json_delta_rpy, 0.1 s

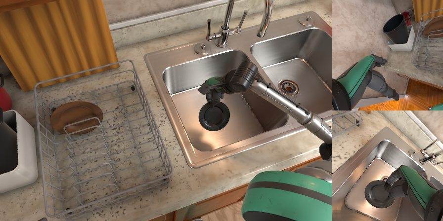R 284 -499 200, -10 17 -98, 70 -69 -19, 0, tips 15 45 122, 16 57 124, 4 56 124, -12 53 120, -28 56 109. L 443 103 452, 0 0 -100, -100 0 0, 96, tips 15 12 123, 21 -106 124, 4 -106 125, -13 -107 122, -28 -104 102. Camera 220 -19 914, 23 -47 -85, -90 -43 -1

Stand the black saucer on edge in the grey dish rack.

{"right": {"position": {"x": 12.3, "y": 5.7, "z": 18.6}, "rotation": {"roll": -0.5, "pitch": -1.4, "yaw": 0.8}, "thumb": {"thumb_x": -1.0, "thumb_y": -0.2, "thumb_z": 0.1}, "middle": {"middle_x": -0.2, "middle_y": 0.3, "middle_z": 2.1}, "ring": {"ring_x": 0.0, "ring_y": -1.6, "ring_z": 0.1}}}
